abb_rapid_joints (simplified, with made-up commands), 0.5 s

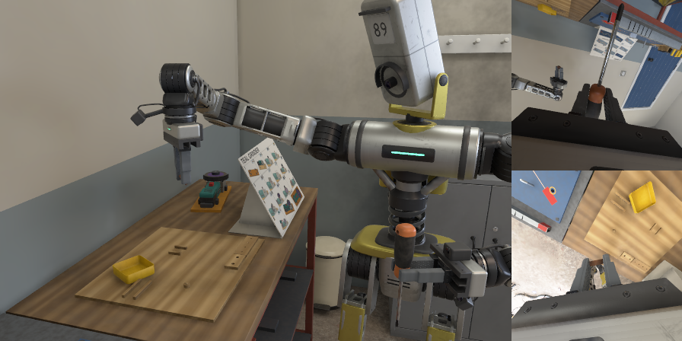R joints 130 65 -110 84 -76 109 52, 427 -418 334, 0 0 -100, -56 -83 0, 23. L joints 59 63 -89 128 -85 -14 149, 409 46 214, 50 -87 0, 87 50 -1, 26. Torso joints 467. Base. Camera 1104 121 584, -85 -45 -27, -47 88 -1
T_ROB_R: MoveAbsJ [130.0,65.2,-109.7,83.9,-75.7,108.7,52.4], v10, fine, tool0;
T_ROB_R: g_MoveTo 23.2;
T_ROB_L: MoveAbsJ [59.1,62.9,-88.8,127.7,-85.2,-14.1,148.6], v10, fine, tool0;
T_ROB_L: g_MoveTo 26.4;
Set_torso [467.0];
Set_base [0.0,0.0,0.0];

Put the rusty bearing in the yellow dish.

T_ROB_R: MoveAbsJ [130.0,65.4,-109.6,84.0,-75.8,108.7,52.3], v400, fine, tool0;
T_ROB_R: g_MoveTo 0.0;
T_ROB_L: MoveAbsJ [59.1,62.7,-88.8,127.7,-84.4,-14.2,147.8], v300, fine, tool0;
T_ROB_L: g_MoveTo 0.7;
Set_base [-0.2,0.0,-14.6];
